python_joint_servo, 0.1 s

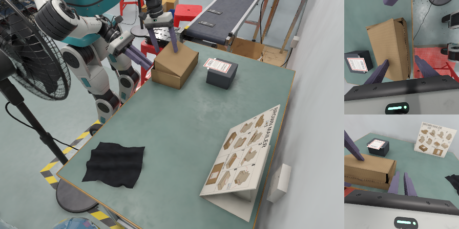R joints 71 38 -133 132 -14 -94 121, 414 -173 842, 85 -1 -53, 1 -100 3, 16. L joints 63 15 -88 103 48 -90 -5, 422 1 823, 27 -1 -96, -96 3 -27, 94. Torso joints 390. Base. Camera 813 -830 1390, -26 60 -75, 92 40 0
right.servo_j([1.237, 0.668, -2.319, 2.302, -0.248, -1.648, 2.106])
right.gripper.move(0.016)
left.servo_j([1.093, 0.262, -1.529, 1.799, 0.834, -1.570, -0.082])
left.gripper.move(0.094)
torso.move(0.390)
base.move(0.000, 0.000, 0.000)

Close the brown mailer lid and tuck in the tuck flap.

left.servo_j([1.071, 0.259, -1.535, 1.785, 0.851, -1.560, -0.088])
